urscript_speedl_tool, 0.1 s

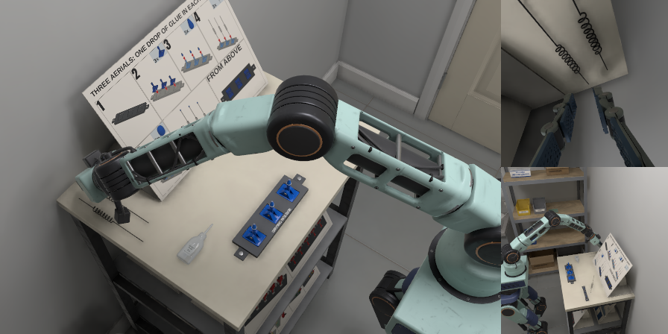R -340 1026 656, -43 76 49, -74 2 -67, 30. Base. Camera 1084, 0 83 55, 100 0 0

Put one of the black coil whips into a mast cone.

speedl(in_tool([0.007, 0.002, 0.012, -0.03, -0.01, -0.04]), a=5)
rq_move(200)
set_base([0.000, 0.000, 0.00])
